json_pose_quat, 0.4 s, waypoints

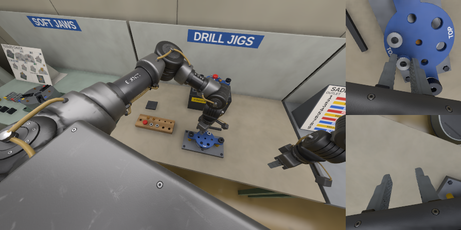R 441 -310 170, 0 0 -100, -73 68 -1, 40. L 484 28 103, 0 -1 -100, -95 30 0, 22. Base. Head 28 54. Camera 115 34 710, 52 28 -81, 47 -88 0
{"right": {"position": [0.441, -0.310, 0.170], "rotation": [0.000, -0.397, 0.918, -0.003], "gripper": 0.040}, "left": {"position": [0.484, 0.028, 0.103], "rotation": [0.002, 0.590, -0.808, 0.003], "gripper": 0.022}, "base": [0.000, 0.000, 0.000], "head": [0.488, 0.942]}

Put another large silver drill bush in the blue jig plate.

{"left": {"position": [0.484, 0.028, 0.094], "rotation": [0.001, 0.590, -0.808, 0.004], "gripper": 0.000}}
